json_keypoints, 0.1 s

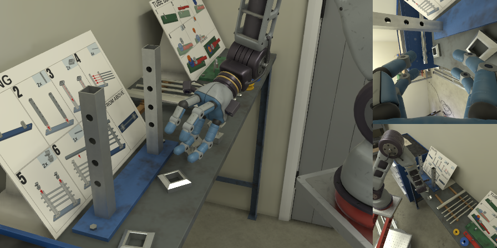R 586 -225 116, 77 43 -47, -34 -35 -87, 62, tips 18 -39 147, 18 39 147, -18 39 147, -18 -39 147. Base. Camera 819 445 539, -30 -83 -47, -94 34 0
{"arm": {"points": [493.7, -277.1, 172.8, 600.1, -211.2, 152.2, 572.3, -239.7, 80.6], "thumb": [18.1, -39.0, 146.8], "index": [18.4, 38.9, 146.7], "middle": [-18.4, 39.0, 146.8], "ring": [-18.4, -38.8, 146.6]}, "base": [0.0, 0.0, 0.000]}

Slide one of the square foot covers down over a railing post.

{"arm": {"points": [529.8, -236.5, 173.7, 637.8, -179.0, 140.1, 593.2, -193.9, 72.4], "thumb": [18.1, -39.2, 146.8], "index": [18.4, 39.6, 146.8], "middle": [-18.4, 39.5, 146.9], "ring": [-18.4, -39.4, 146.7]}, "base": [0.1, 0.1, 0.000]}
